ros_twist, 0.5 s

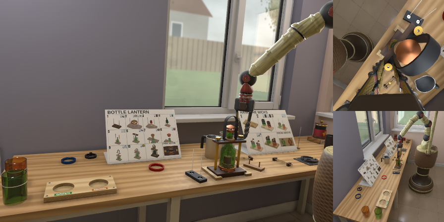R 418 342 204, 1 0 -100, 74 67 1, 29. Base. Camera -541 1095 486, 93 -33 -16, -33 -94 6

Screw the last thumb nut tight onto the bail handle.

twist: {linear: {x: 0.000, y: -0.001, z: 0.000}, angular: {x: 0.00, y: 0.01, z: -0.73}}
gripper: {position: 0.019}
cmd_vel: {linear: {x: 0.000, y: 0.000}, angular: {z: 0.000}}
